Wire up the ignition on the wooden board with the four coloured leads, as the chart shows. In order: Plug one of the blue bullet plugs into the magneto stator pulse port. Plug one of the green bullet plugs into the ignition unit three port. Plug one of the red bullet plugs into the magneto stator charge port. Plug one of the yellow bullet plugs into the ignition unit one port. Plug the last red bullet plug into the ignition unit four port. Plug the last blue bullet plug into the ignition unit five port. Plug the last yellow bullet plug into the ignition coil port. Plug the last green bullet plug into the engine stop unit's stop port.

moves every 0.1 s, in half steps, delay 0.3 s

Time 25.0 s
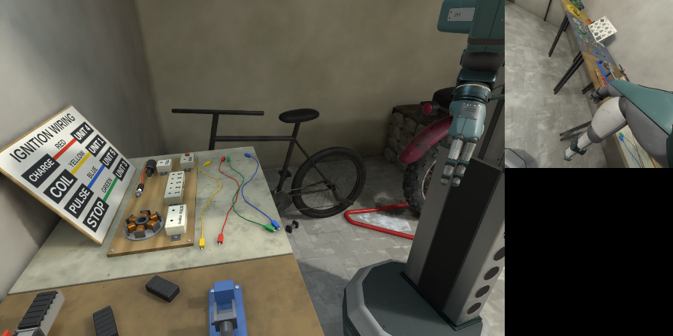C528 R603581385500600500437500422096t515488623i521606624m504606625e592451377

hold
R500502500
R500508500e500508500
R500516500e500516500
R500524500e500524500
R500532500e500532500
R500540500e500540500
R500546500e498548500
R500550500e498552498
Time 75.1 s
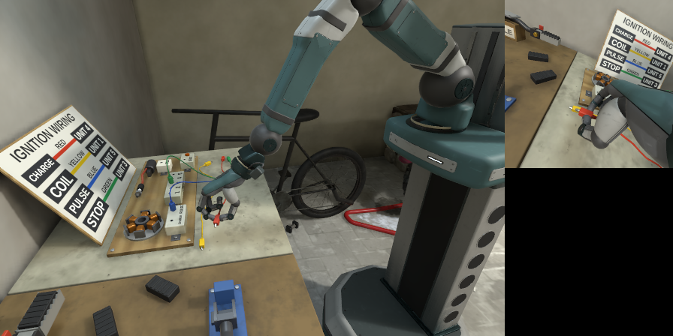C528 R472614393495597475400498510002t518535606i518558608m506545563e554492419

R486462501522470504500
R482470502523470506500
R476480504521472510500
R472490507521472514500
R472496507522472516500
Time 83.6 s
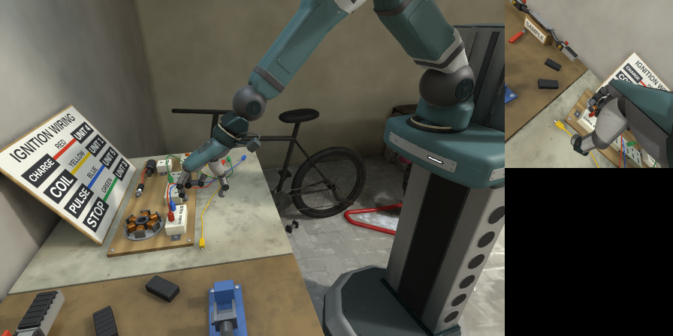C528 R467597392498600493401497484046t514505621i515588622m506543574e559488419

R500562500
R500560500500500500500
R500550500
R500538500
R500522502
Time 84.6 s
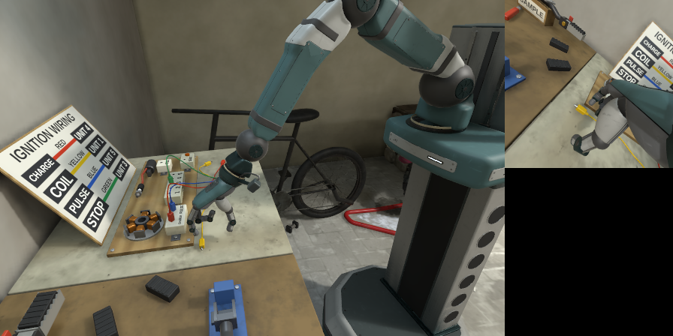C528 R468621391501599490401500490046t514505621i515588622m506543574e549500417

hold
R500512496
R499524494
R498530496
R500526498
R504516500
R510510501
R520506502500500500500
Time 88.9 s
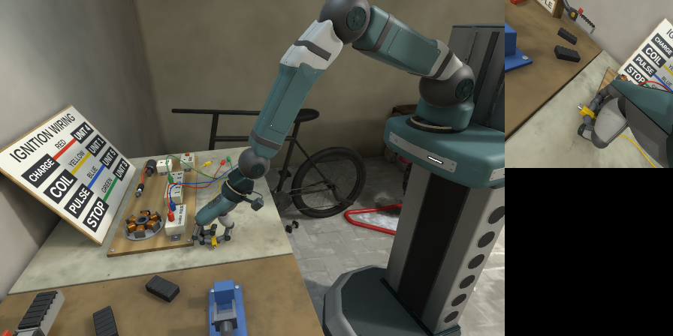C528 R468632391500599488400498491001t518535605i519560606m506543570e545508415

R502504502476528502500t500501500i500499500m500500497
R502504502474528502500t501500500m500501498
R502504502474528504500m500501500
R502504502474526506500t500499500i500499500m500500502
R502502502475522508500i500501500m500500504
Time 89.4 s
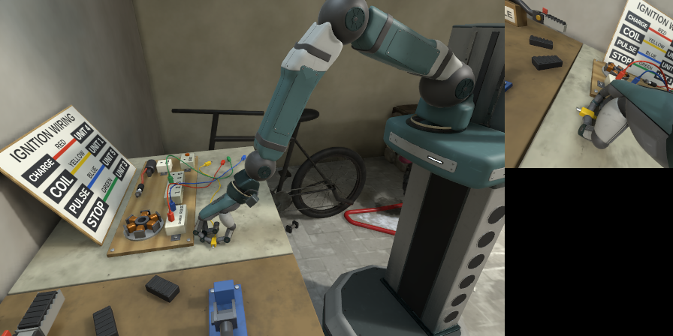C528 R468632390492594467402498518002t518535606i518560607m506543566e544508416

R502502502478518506500
R502502500484514503500m500500503
R500500500490508503500i500499500m500500503
R500500500494504503500t500505498i500495498m500500502
Rt501508497i501492497m500500498
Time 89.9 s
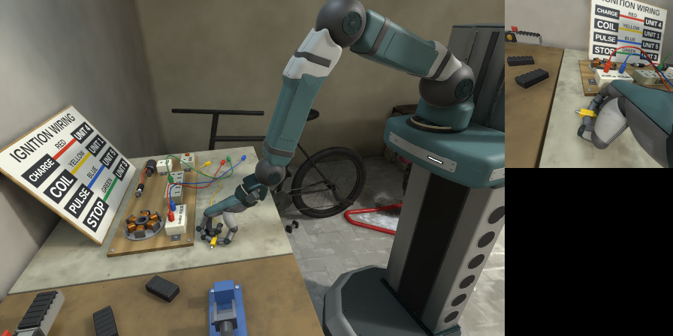C528 R468632390479584450408500538004t518534606i518561607m506544569e543510416

Rt501508497
Rt501508497i502492497m500500497
Ri502492496m500500497
Rt501509496i502491496m500500497
Rt501510495i501491495m500500497
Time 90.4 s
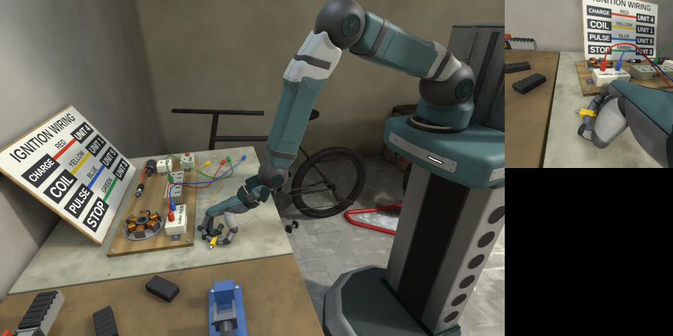C528 R468632390476582448409500541002t518535606i518559607m507544569e543511416

Rm500500497
Rm500501498
Rt500511495i501490495m500501498
hold
Rt500511494
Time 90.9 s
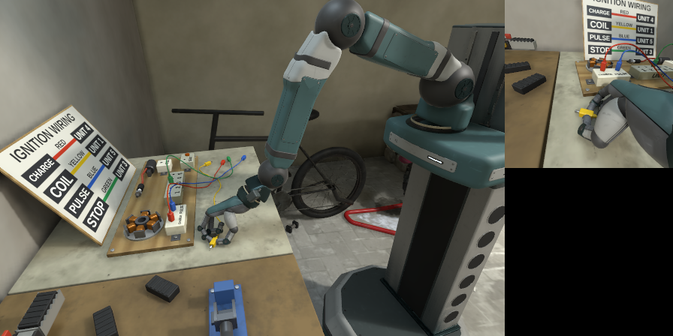C528 R468632390476582448409500541001t518535606i519559608m507544564e543511416

Rt501512493i502489494
hold
hold
Rt501513493i503487493
R500496500502498500500t501514492
R500488500506494497500i501487492
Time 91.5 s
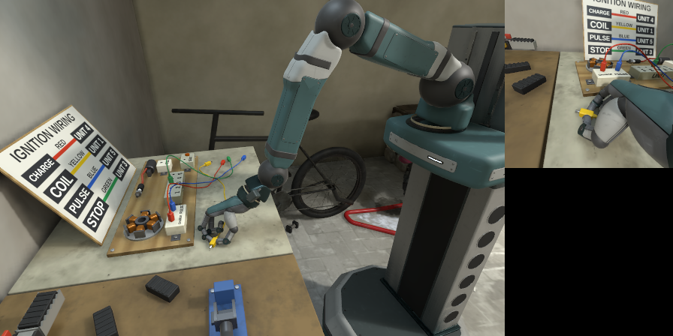C528 R468632390476582448409500541002t518535606i518559608m507545563e543511416

R498474498514488495500t501515491i497487492
R498458498521482492500
R498450500525476492500t503516491i495487492
R498446500528474493500i497486491
R496446500528474493500t503516490
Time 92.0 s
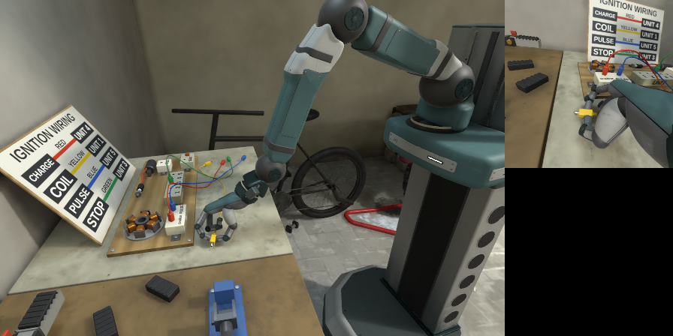C528 R468627390483587454406499533001t517536606i524558608m507545563e546505417

R496444502526472496500i500485490
R494446505526472498500t504517490i502484490
R494446505526470500500
R492448505526470500500t503517489i502484489
R491452509524470502500t502518488
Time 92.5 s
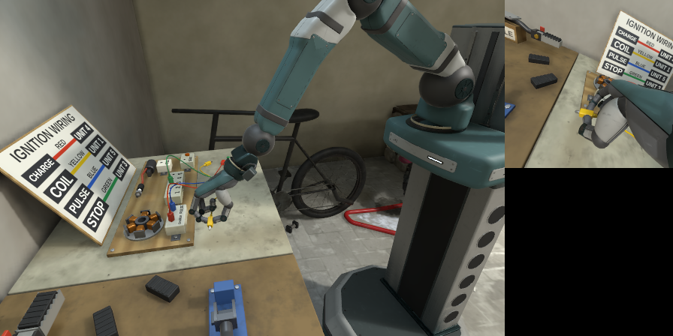C528 R468613391496597475400498509001t518536607i519559608m507545563e553495418

R483460516524472504500i504483489
R476470524525472506500
R469480533525474512500
R464490542524474516500
R460498548526476518500
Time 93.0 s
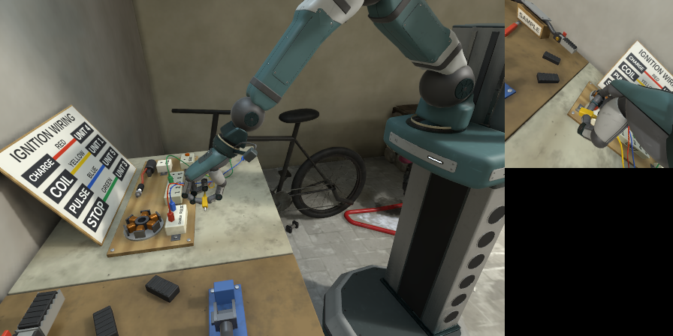C528 R464601396497600498402497480001t519535607i518559608m507545563e556490420

R460500550526478518500
R460500550526478518500
R458498550528478518500
R460500548528480518500
R460502548528480518500
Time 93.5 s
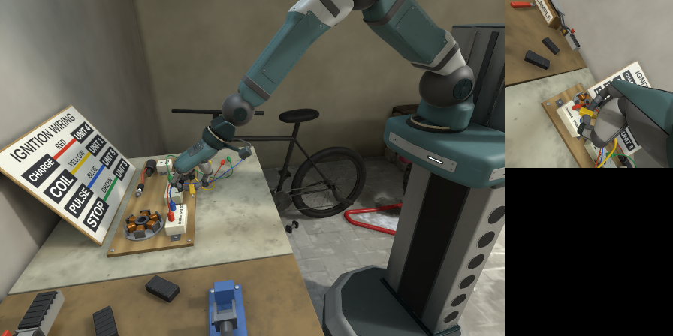C528 R453600409480596519410490457001t519535607i518559608m507545563e553493424

R460500548530480517500
R460500550532480515500
R462500548532482515500
R462500548532482515500
R462508546530486517500
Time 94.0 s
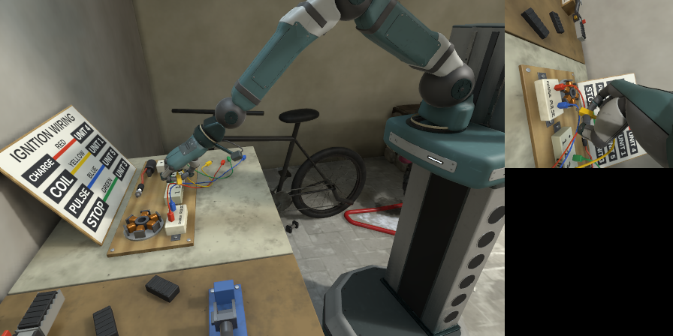C528 R441599422461584538422492438001t519535607i518559608m507545563e549498428

R464522544528488518500
R471536537522492518500
R480546526514496519500
R488546517507498515500
R491538511505498512500
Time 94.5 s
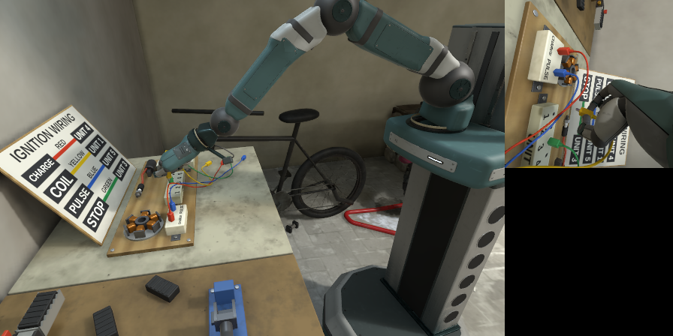C528 R431603434444565552431498428001t519535607i518559608m507545563e543507431

R495526507503500508500
hold
R500502502500500502500
hold
hold
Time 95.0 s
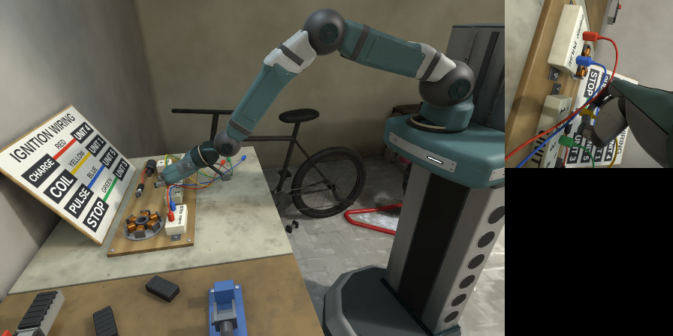C528 R428611437438557554432495427001t519535607i518559608m507545563e539515432

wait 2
R502504500504498498500
R502508500508496497500
R500512500
R500512502
R502512502502500500500
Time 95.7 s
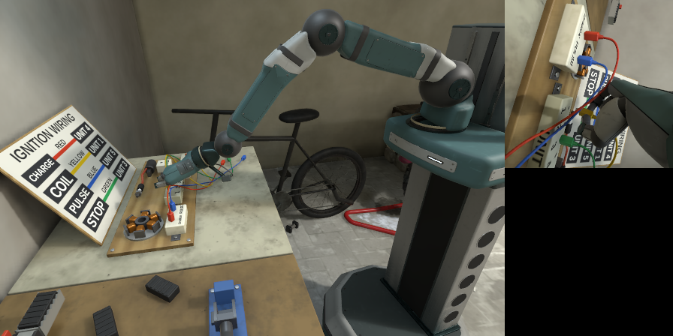C528 R429612437437556554433496426001t519535607i518559608m507545563e539515432

R502512500
R500514500
R500512500
R500512498498500500500
R500514496496502502500
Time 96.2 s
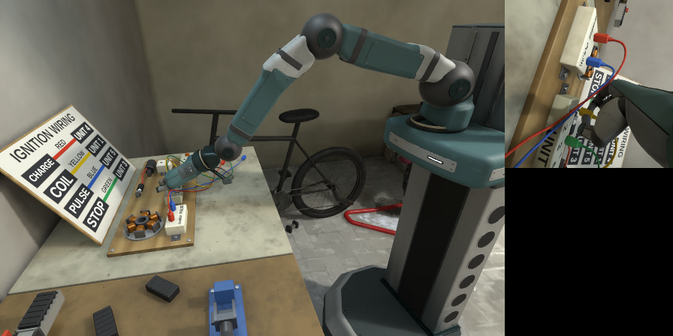C528 R429615437437555555434498425001t519535607i518559608m507545563e538518432

R502518498
R502520500500500500500
R502520502
R502520502
R502518502
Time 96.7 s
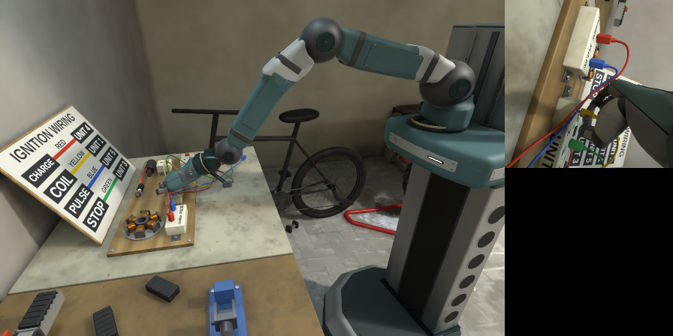C528 R429617437436555554433496426002t517535606i518559608m507545563e537519432

hold
hold
R502514502
R502516502
R504518502
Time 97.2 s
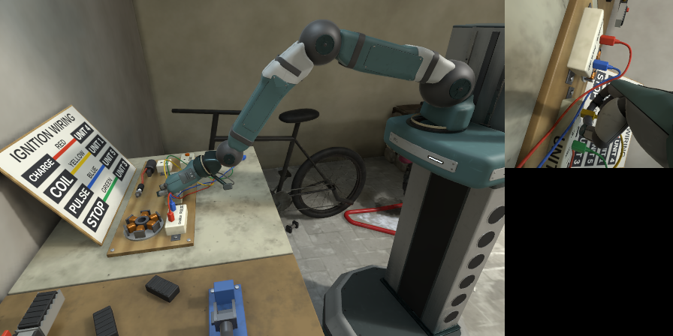C528 R429618437436555554433495426002t516535606i518559608m507545563e537520432

R504520502
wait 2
R500510502t503516491i503484490m500500501
R498502502t503507497i502493495m500499505
R498500502t502497500i500503498m500499509
R500500500t501494500i499506499m500501508
R506494495t500492502i498507501m500500506
R511486491502498500500t500494501i498506501m500500504
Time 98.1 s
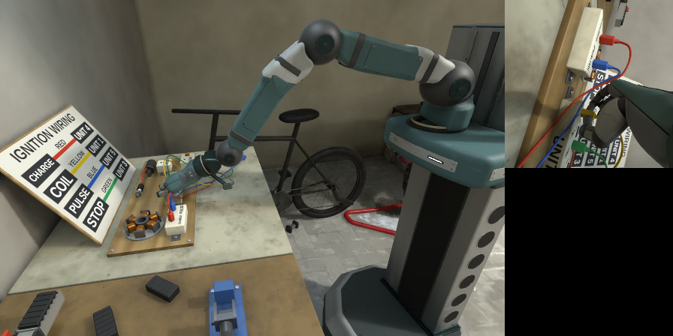C528 R429618437437555554433496426001t517535606i519559608m507544566e537520432

R519476484500498500500t500498500
R520468482498498498500
R517454486491502495500i500499500
R511438493485506491500t500501500i500498500
R506430503479512486500
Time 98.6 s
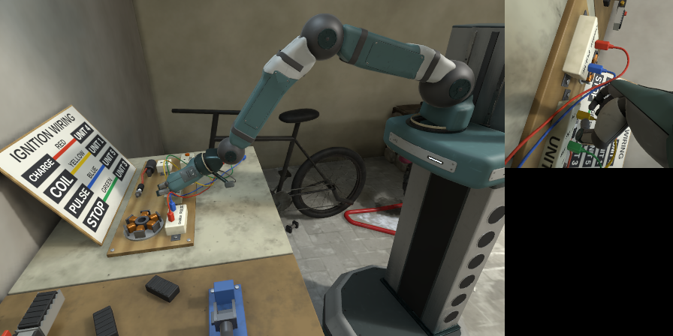C528 R431614434436556553434496425013t518528607i517567608m507544574e539514431

R505430514474518482500
R511454535474522482500
R519478556476524484500
R525494570479526486500
R527502574479528488500
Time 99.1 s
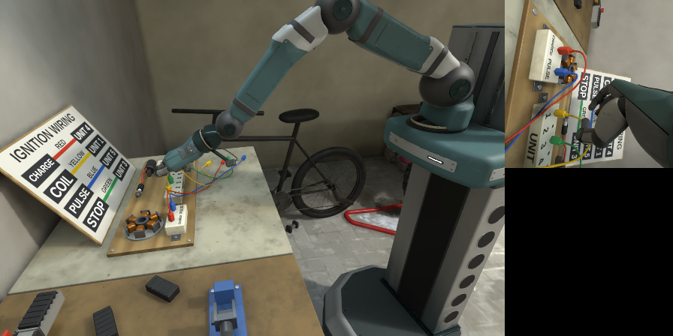C528 R435598434448571548426491433011t518529607i517566608m507544574e547500433

R529506576479528488500
R529510578479530488500
R530516582481530488500
R532522583481530490500
R532528585481532492500
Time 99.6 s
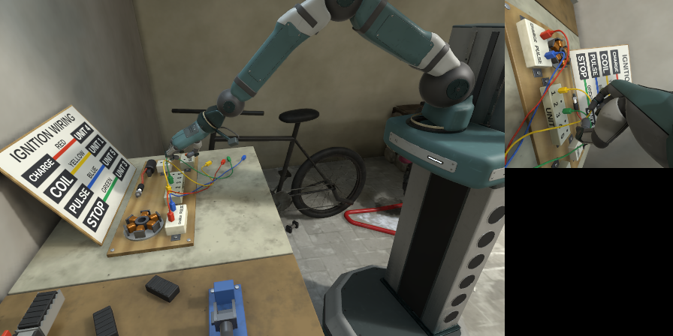C528 R443598453470585542411490456011t518529607i517565608m507544574e550497441

R532528585481532492500
R532528585483532492500
R534528585483532492500
R534530585483532492500
R534530583483532494500
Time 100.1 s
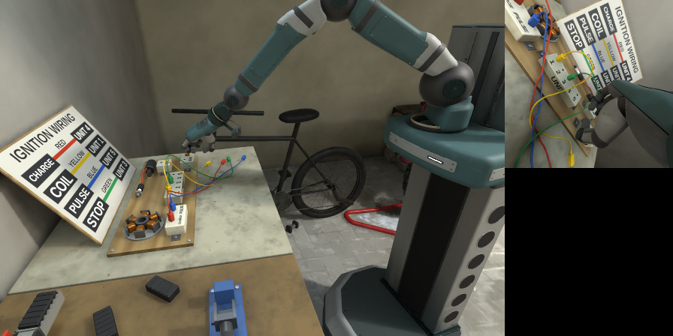C528 R452605474489594532401493486011t518529607i517565608m507544574e550499451

R529534578487528495500
R527538570492522497500
R523542558496516498500
R521540548498510498500
R515534537500506500500
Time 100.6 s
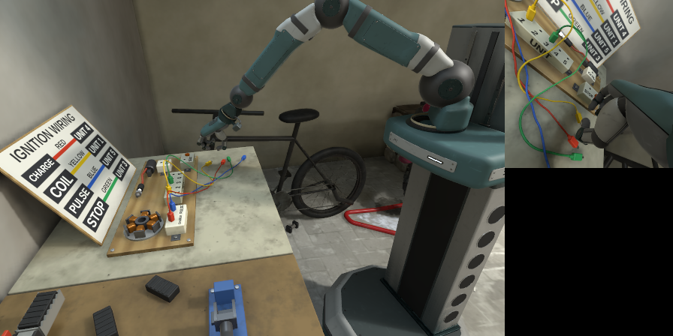C528 R461614495502598519401499514011t518529607i517565608m507544574e550504461

R511526527500504500500
R505514516
hold
hold
hold
